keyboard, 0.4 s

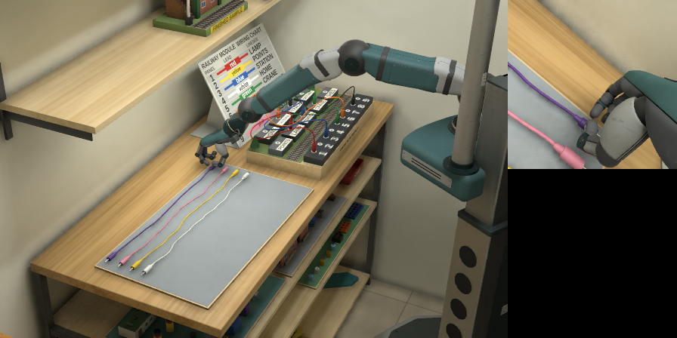R -125 1271 2095, -5 99 -9, -91 -1 42, 1, tips 18 37 103, 18 61 108, 7 43 73. Base. Camera 2102, 0 52 85, 100 0 0

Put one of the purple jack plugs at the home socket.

> z9 thumb 0 -3 2
